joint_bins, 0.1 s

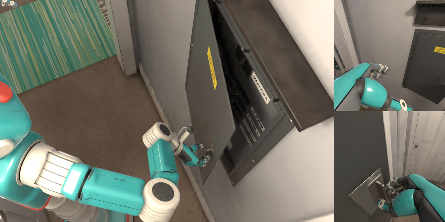R joints 10 83 -42 112 -157 93 22, 249 -427 1293, 62 -51 -60, -73 -65 -20, 15, tips 10 18 82, 14 43 83, 3 44 82, -8 43 80, -18 45 72. L joints 77 56 -24 114 102 -82 73, 294 103 1603, -12 -80 -59, -99 12 3, 63, tips 10 8 81, 14 -69 82, 3 -70 83, -8 -70 80, -19 -69 68. Torso joints 763. Camera -50 -417 2363, 33 12 -94, 36 -93 1

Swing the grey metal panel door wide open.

127 128 128 129 128 128 129 61 128 128 128 128 128 128 128 128 128 128 128 128 128 128 128 128 128 128 128 128 128 128 255 128 128 128 128 128 128 128 128 128 128 128 128 128 128 128 128
